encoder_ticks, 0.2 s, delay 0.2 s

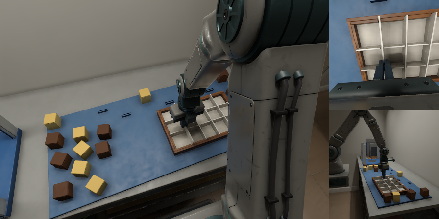R joints 9 31 1 125 -1 23 -10, 460 -59 65, 1 0 -100, 4 -100 0, 2. Torso joints 537. Base. Camera 130 134 696, 54 -18 -82, -31 -95 1
2151,2399,2057,3475,2034,2313,1940,2,537,0,0,2048

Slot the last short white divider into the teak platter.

2144,2403,2057,3476,2034,2307,1946,0,536,0,0,2048
